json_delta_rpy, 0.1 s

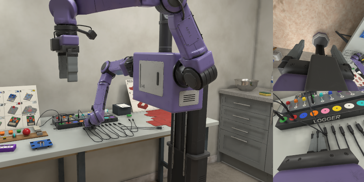R 240 -564 19, 0 -85 -53, -100 0 0, 5. L 536 151 429, 0 0 -100, 0 -100 0, 94. Base. Camera 722 899 503, -50 -85 -16, -87 50 1

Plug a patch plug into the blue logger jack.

{"right": {"position": {"x": 0.3, "y": 4.9, "z": 5.6}, "rotation": {"roll": 3.8, "pitch": 0.0, "yaw": 0.0}, "grip": 0.00}}
